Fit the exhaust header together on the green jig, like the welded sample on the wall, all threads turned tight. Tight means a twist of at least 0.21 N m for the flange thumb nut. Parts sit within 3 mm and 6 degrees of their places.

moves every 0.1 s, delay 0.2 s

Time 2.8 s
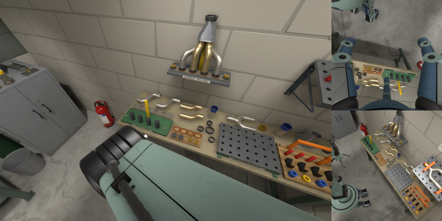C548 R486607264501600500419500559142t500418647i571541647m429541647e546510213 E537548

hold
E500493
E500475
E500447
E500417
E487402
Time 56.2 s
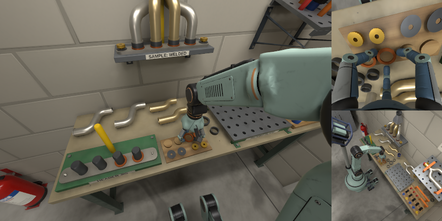C545 R528625330500600500409500542047t500469647i529517647m473515646e547513260 E486545

Rt500505500i495497500m504498500
Rt500502499i498499499m501499499
Rt500505498i493496497m505496498
Rt500506498i492495497m507495497
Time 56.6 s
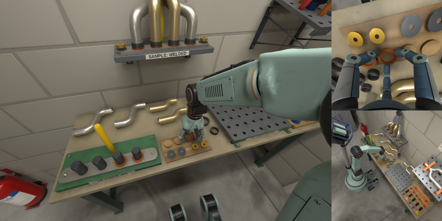C545 R528625330500600500409500542041t500473647i526515647m476515647e547513260 E486545

hold
Rt500505498i494496498
hold
Rt500505498i494497498m506497498
Rt500504499i493496498m507496498
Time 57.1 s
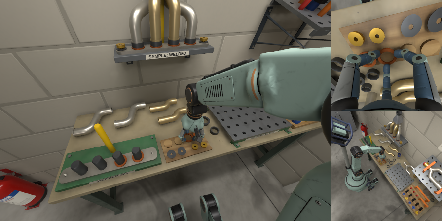C545 R528625330500600501409500542033t500477645i522513645m478512645e547513260 E486545

Rt500504499i492496497m508496497
R500500500t500505499i491495497m509495497
R500495500
R495485496
R485476491500499500500t500504498i492497497m507496497
R473473485500498500500t500503499i494498498m505497498
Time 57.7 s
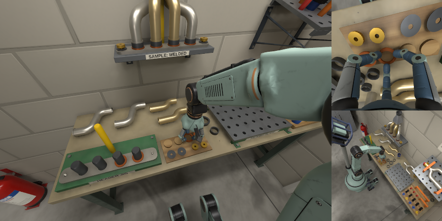C545 R528623330500600500409500542032t500478646i522512646m479512646e547513258 E486545

R463477479500497500500m506497498
R457480475500496501500
R455482474500496501500t500504498i492497497m507496497
R454484475500497501500t500505498i491496497m508496497
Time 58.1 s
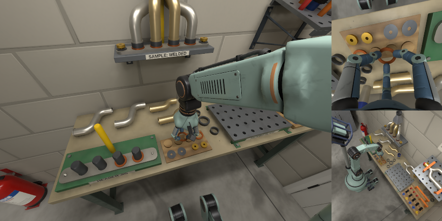C545 R515612322500600501408500539032t500478646i522512646m479512646e550511252 E486545

R453486476500497501500m509495496
R453487475499497501500
R452488474499497500500i491496496
R453491475500497500500
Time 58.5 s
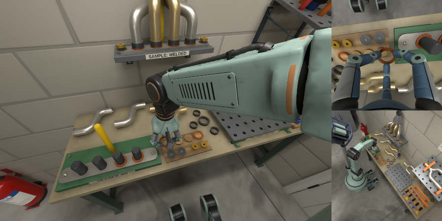C545 R495606311500600502406499534032t500478646i522511646m479512646e551511253 E486545

R452494474500497501500
R452496474500497500500
R451497475500497500500
R451499476500497500500
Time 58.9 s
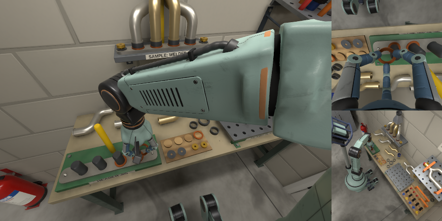C545 R474602300501600502405500530032t500478646i522511646m479512646e544513258 E486545

R450500478500497500500
R451500485500497500500
R454499496499498501500
R465500508
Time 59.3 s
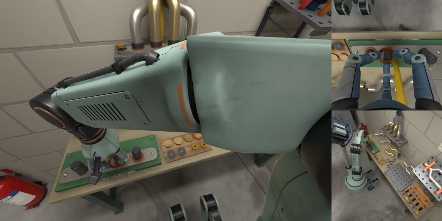C545 R452601290502600503403501526032t500478646i522511646m479512646e529517262 E486545

R478505517498501502500
R490509517t500504498i493497497m507497497
R497510509t500503499i494498498m506497498
R499508502m505497498
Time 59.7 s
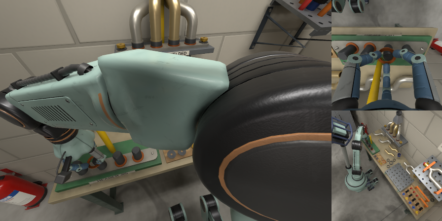C545 R439602294501600501403500526032t500478646i522511646m479512646e518522265 E486545

R500504500
hold
hold
hold
